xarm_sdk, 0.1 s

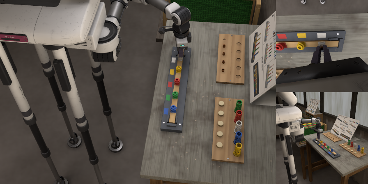R 546 155 951, 0 0 -100, -22 98 0, 11. Base. Camera 683 -1177 2352, -16 60 -78, 98 18 -7
arm.set_servo_cartesian([545.7, 155.0, 951.1, 180.0, 0.0, -167.3])
arm.set_gripper_position(83)
base.move(0.0, 0.0, 0.0)

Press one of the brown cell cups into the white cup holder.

arm.set_servo_cartesian([545.8, 155.0, 950.9, 180.0, 0.0, -167.4])
arm.set_gripper_position(184)
